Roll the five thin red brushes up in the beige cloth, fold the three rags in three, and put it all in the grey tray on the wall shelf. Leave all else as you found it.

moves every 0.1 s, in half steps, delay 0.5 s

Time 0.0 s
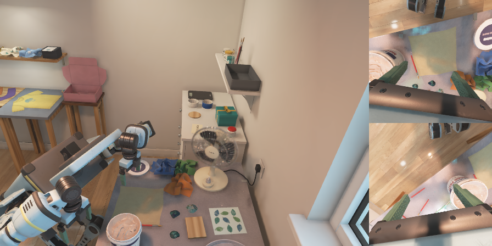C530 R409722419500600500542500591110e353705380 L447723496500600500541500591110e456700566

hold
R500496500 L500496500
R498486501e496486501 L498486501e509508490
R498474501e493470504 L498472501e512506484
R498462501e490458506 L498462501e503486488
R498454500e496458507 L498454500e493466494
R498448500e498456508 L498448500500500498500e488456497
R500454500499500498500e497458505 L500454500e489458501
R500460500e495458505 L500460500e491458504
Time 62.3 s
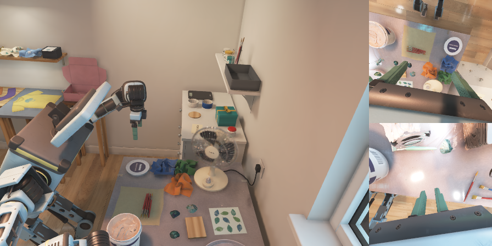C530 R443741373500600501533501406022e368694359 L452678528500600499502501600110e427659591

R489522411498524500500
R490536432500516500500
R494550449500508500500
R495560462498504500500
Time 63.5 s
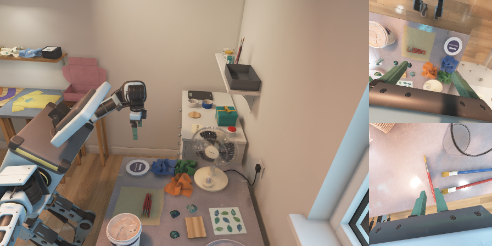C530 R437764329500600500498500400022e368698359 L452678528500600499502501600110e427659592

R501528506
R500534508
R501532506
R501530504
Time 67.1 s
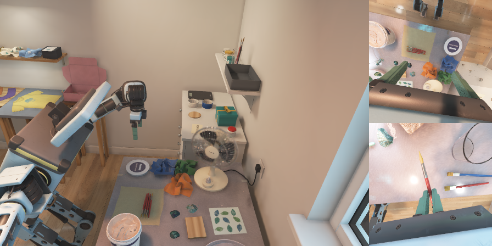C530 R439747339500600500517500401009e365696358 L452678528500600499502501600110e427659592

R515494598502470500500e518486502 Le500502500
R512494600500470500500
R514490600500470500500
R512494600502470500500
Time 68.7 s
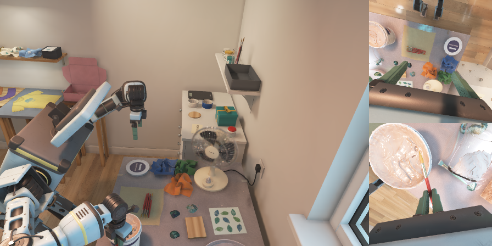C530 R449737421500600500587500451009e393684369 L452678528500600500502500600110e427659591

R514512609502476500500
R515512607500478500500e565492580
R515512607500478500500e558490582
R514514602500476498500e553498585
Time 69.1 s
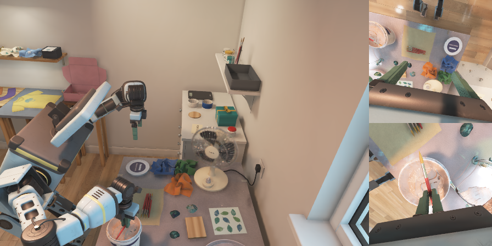C530 R452737443500600499595500469009e407679380 L452678528500600500502500600110e427659591

R513522596502478499500e546510579
R510534585502486500500e538514571
R508542574
R509552564500500498500
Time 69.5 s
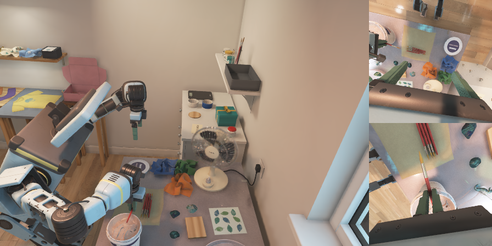C530 R455740466499600499599501486009e422678397 L452678528500600500502500600110e427660591

R508556558
R508556551
R505556545
R505556530
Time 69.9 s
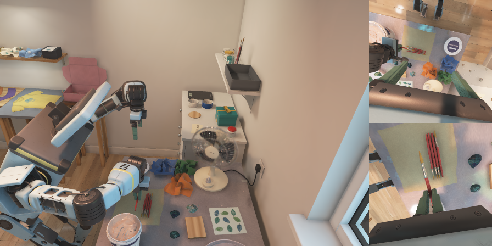C530 R457746485499600500600501497009e430681414 L452678528500600499502501600110e427659591

R502552517
R500548508
R500544502
R500540500
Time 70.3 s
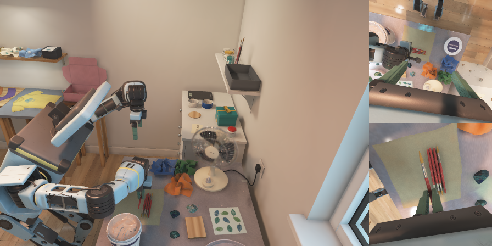C530 R459758496500600500600500497009e435688425 L452678528500600499502501600110e427659591

R500532500
R500518500
hold
hold
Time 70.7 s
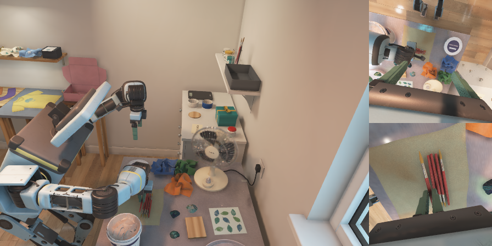C530 R459769499500600500600500497009e436694428 L452678528500600499502501600110e427659591

hold
R500500500500500500509
hold
hold
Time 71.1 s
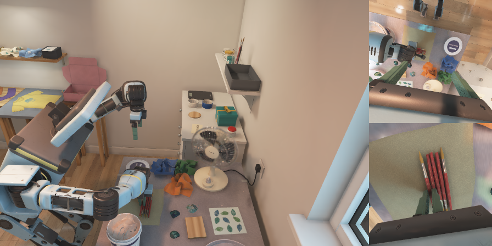C530 R459774499500600500600500497009e436697428 L452678528500600499502501600110e427659591

hold
hold
hold
R500482500
R500466500
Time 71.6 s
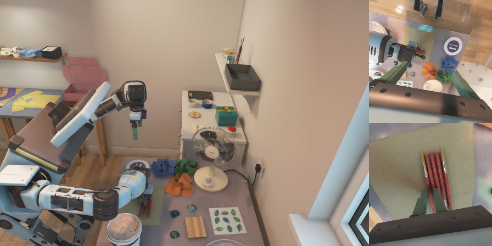C530 R459774498500600500600500497018e436697428 L452678528500600499502501600110e427659591

R500458500e499470498
R500462500
R500476500
hold
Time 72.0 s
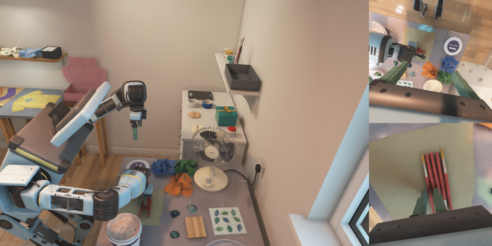C530 R459772499500600500600500497018e436696428 L452678528500600499502501600110e427659591

hold
hold
L505492505504488491500e486480505
L511484513508478483500e474460506
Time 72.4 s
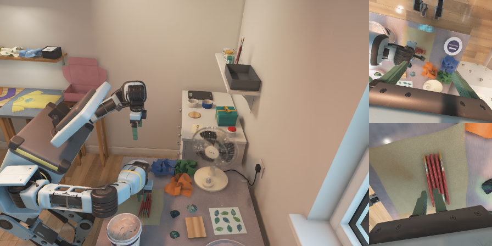C530 R459765499500600500600500497018e435691428 L452678528500600499502501600110e427660591

L512478517509474480500e474460506
L512480517509472480500
R502500500 L513480515509472480500
L513480515511472480500
L513478515511474480500
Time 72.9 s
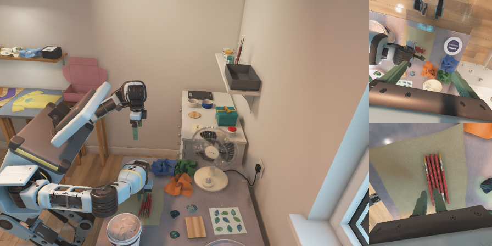C530 R459765499500600500600500497018e436691428 L453677529504600502497498600110e424655592

L512478517512474478500
L512478517510474478500
L510480517509474480500e479474493
L507486512507482487500e481478493
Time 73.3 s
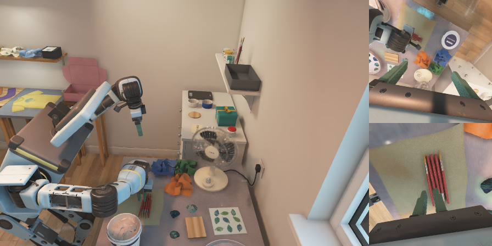C530 R459765499500600500600500497018e435691428 L455673533518598511476494597110e420650592

L503494505503492495500
hold
hold
L510490502491490496500
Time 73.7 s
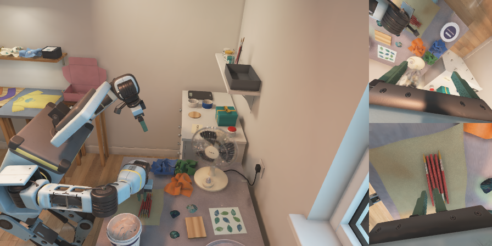C530 R459765499500600500600500497018e435691428 L458668536529593523456492589110e417645590

L519480505482480489500
L525476506478476488500
L527476507478476488500
L527476507478476488500
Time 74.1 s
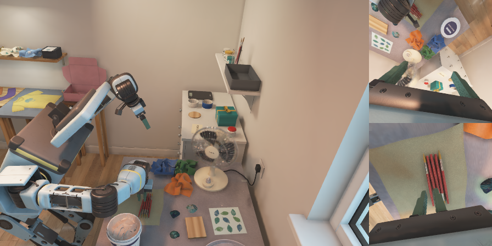C530 R459765499500600500600500497018e436691428 L458667537531591527450491586110e416644590

L525476506479476486500
L525476506479474486500
L525476506478474488500
L527478507478476488500
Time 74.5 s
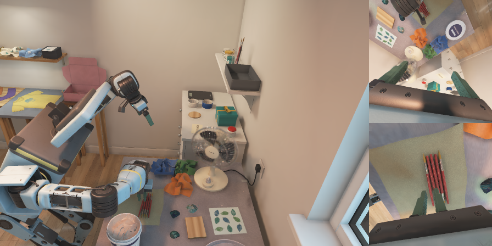C530 R459765499500600500600500497018e436691428 L463663538534592520439505579110e415644591

L527476507479476486500
L527476509479476486500
L525476508478476488500
L527476509478476488500
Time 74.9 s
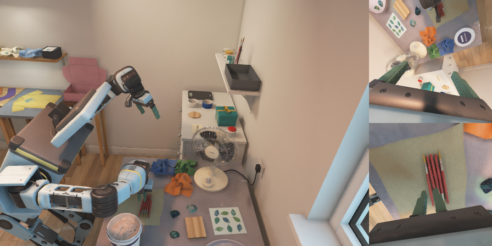C530 R459765499500600500600500497018e436691428 L468658540540591512426523563110e414643593

L527474507479476486500
L527476507480476489500
L525476506480476489500
L527476507479474486500
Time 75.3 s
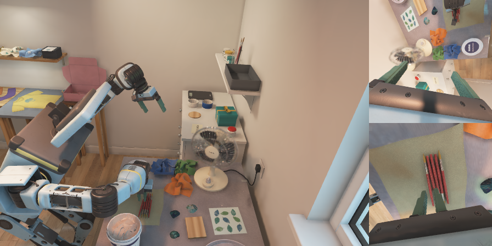C530 R459765499500600500600500497018e436691428 L474653541546589505419539544110e414643594

L527474509479476486500e506506501
L527474509478476488500
L527476509478476488500
L527474509479476486500e507504498
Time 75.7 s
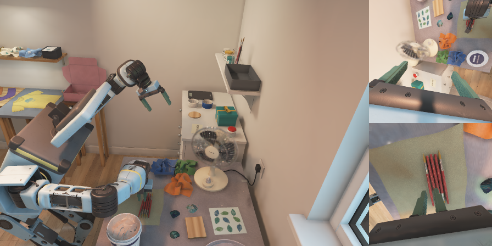C530 R459765499500600500600500497018e436691428 L480647543553585501417551522110e413643594

L527474509479474486500e512508495
L527476509478474488500e508506494
L525476508480478489500
L515484506489486493500
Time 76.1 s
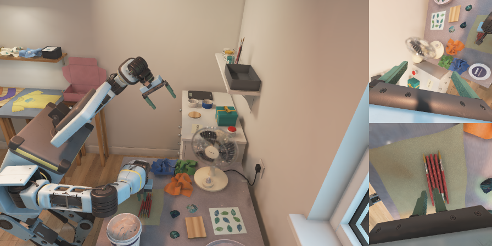C530 R459765499500600500600500497018e436691428 L485642545560580498420560497110e414644594

hold
L500500500500500498500
hold
hold
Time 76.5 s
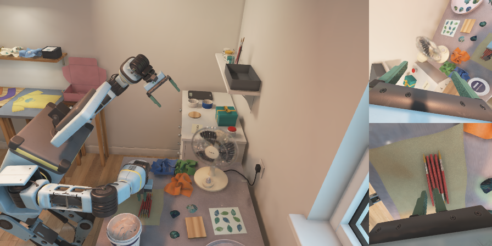C530 R459765499500600500600500497018e436691428 L491637547568574497429565473110e415645593

hold
R502500500 B499500500
R506500499 B497500500
R510500500 B495501500
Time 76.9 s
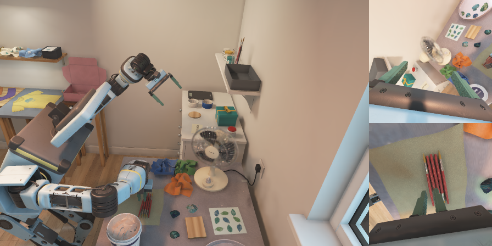C530 R459765499500600500600500497018e436691428 L492635547570572498432566468110e415645593

R515500499 B493501500
R516500500 B490500500
R521500499 B488500500
R523500498 B487500499
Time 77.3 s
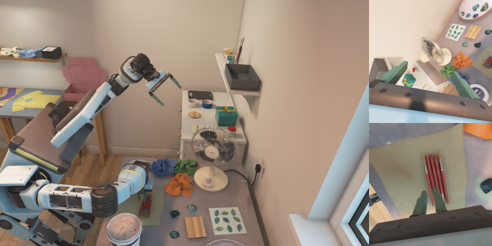C530 R460765499500600500600500497018e435691428 L492635547570572498431566468110e415645593

R527500498 B487500499
R531500499 B486501500
R531500499 B485501500
R531500499 B484500500
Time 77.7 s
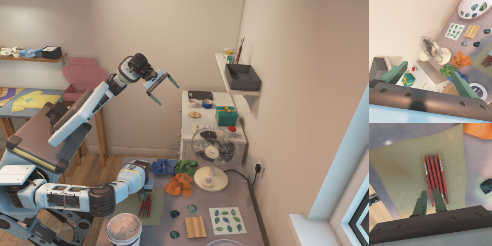C530 R459765499500600500600500497018e431692429 L488635548570572498431566468110e411645594

R531498499 B484500499
R532500497 B484500499
R529502499 B485501499
R527502500 B485501500
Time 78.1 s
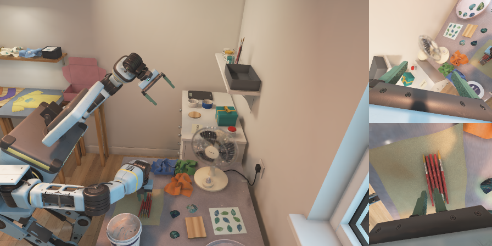C530 R460765499500600500600500497018e426693432 L482635548570572498431566469110e405645594

R527500500 B486501500
R525498500 B488500500
R521500499 B490500500
R517502498500498500500 B492500500
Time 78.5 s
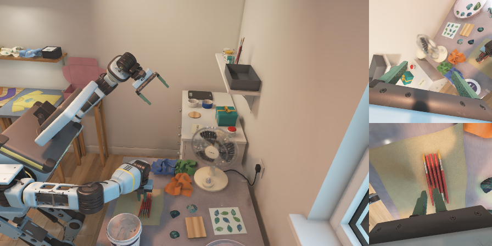C530 R459765498500600500600500496018e419695434 L475635548570572498431566469110e398645594

R513502499 B494500500
R508500500 B496500500
R504500499 B497500500
hold
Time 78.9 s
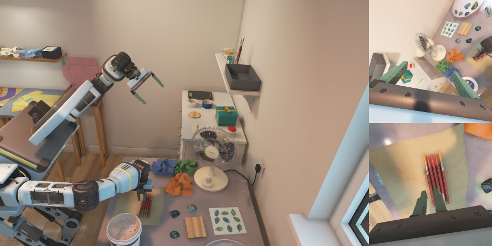C530 R459765499500600500600500496018e414696438 L469635548570572498431566469110e393645594

R502500500
hold
hold
hold
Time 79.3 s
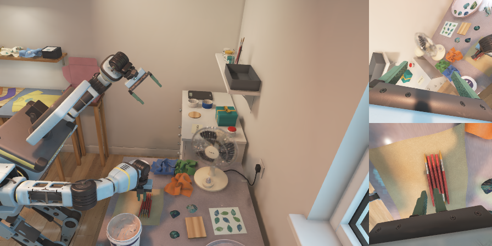C530 R459765499500600500600500497018e412696439 L468635548570572498431566469110e391645594

hold
R500498500 L500502500
L500506500
Re500504498 L502512500e506516499
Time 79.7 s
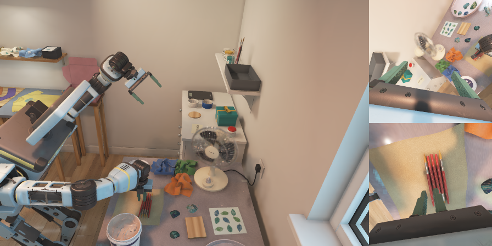C530 R459765499500600500600500497018e412696439 L468635548570572498431566469110e391645594

Re503508497 L502516500e509524498
Re503510495 L502522499e509526498
Re503508495 L500522500e506526499
R500498500e503512495 L500528500e508532502
Re503514495 L500532500e510536502
Re503514495 L500534500e510538502
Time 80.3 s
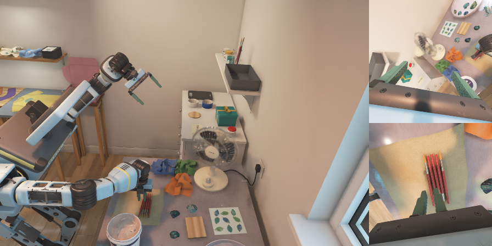C530 R459765499500600500600500497018e412697439 L468637548570572498431566469110e392648595

Re503516495 L502538500e510542502
Re503518495 L500540500e510544502
Re505520495 L500542500e510546502
R500498500e505520495 L500544500e510546502
